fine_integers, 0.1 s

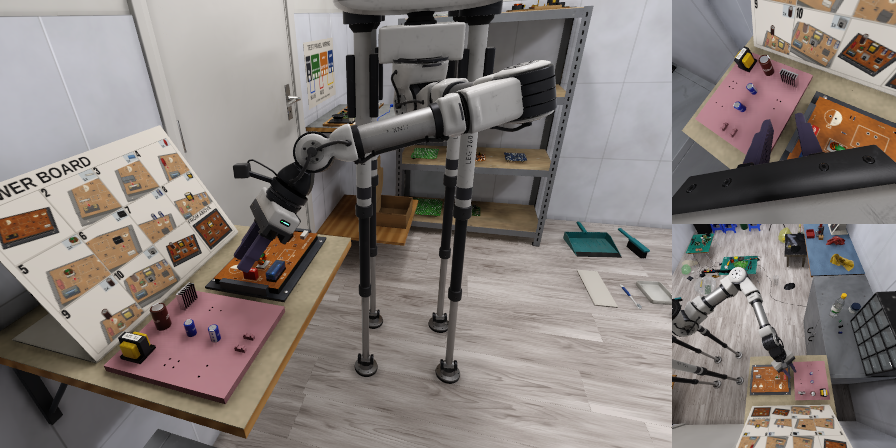R 730 -314 79, 33 -58 -75, -87 -50 0, 32. Base. Camera 1258 -48 437, -87 -16 -47, -15 99 -6
72953,-31410,7860,22902,-13218,8702,3177,0,0,0

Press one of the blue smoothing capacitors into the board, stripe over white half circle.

76915,-31932,7868,21191,-14787,8428,3177,-3,-4,0
